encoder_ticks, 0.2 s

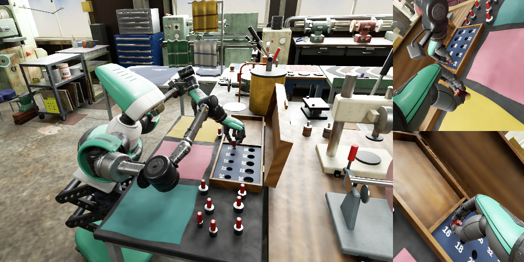R joints 123 25 -68 94 66 -91 49, 634 -5 58, 4 0 -100, 96 26 4, 5, tips 15 35 124, 24 54 125, 6 58 125, -10 43 56, -22 42 51. L joints 140 55 -69 120 104 -85 32, 471 92 111, -1 0 -100, -77 64 1, 5, tips 14 -34 124, 24 -52 125, 5 -57 125, -10 -43 56, -22 -42 51. Torso joints 38. Base. Camera 643 -932 606, -16 87 -47, 99 16 -3
3453,2331,1279,3114,2803,1016,2604,5,15,35,124,24,54,125,6,58,125,-10,43,56,-22,42,51,3643,2671,1260,3411,3235,1084,2416,5,14,-34,124,24,-52,125,5,-57,125,-10,-43,56,-22,-42,51,38,0,0,2048

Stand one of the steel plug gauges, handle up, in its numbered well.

3450,2333,1279,3118,2802,1017,2606,0,16,47,120,23,51,124,5,49,121,-10,44,56,-21,42,51,3643,2671,1260,3411,3235,1084,2417,0,15,-47,120,22,-46,123,5,-49,121,-10,-43,56,-21,-41,52,38,0,0,2048
